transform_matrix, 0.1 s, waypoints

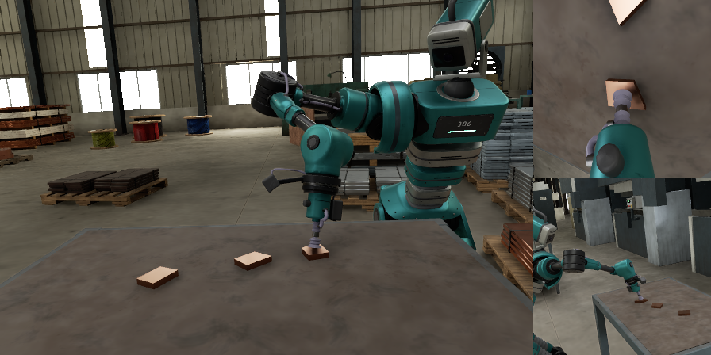R 469 -427 860, 29 -17 -94, -89 -42 -19, 0. Camera 1122 -508 1127, -98 1 -20, 2 100 -5
matrix: 0.362 -0.887 0.285 0.469 -0.892 -0.419 -0.169 -0.427 0.270 -0.193 -0.943 0.860; gripper: 0.000

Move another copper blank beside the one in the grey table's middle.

matrix: 0.374 -0.882 0.286 0.473 -0.888 -0.430 -0.165 -0.429 0.269 -0.192 -0.944 0.852
